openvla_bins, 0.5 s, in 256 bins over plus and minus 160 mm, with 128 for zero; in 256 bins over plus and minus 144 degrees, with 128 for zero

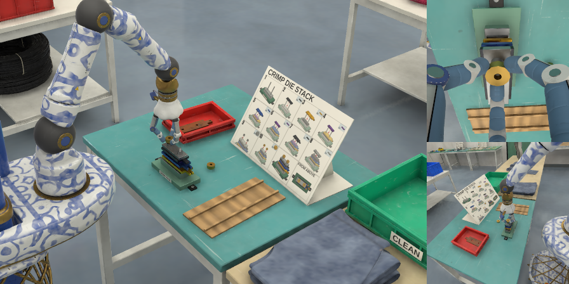R -141 -13 2125, -1 83 55, 100 -5 8, 22, tips 0 -19 145, 17 7 145, -17 9 146. Base. Camera 1279, 1 -84 -55

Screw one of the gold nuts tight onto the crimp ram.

127 128 129 128 174 159 13 129 129 128 128 128 128 129 130 128 128 128 128
